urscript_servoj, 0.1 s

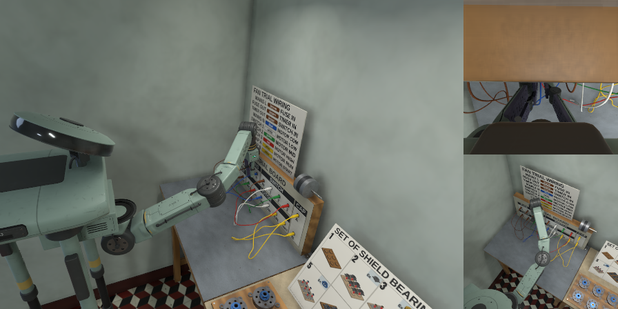R joints 13 111 -78 55 -87 104 -137, 860 170 177, 18 0 -98, 0 -100 0, 11. Torso joints 529. Base. Camera 242 -801 867, 41 79 -46, 90 -43 7
servoj([0.2310, 1.9316, -1.3622, 0.9520, -1.5119, 1.8145, -2.3845])
rq_move(232)
set_torso([0.529])
set_base([0.000, 0.000, 0.0000])

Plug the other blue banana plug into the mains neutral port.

servoj([0.2149, 1.9301, -1.3727, 0.9184, -1.5284, 1.7974, -2.4048])
rq_move(253)
set_base([0.000, 0.000, -0.0003])
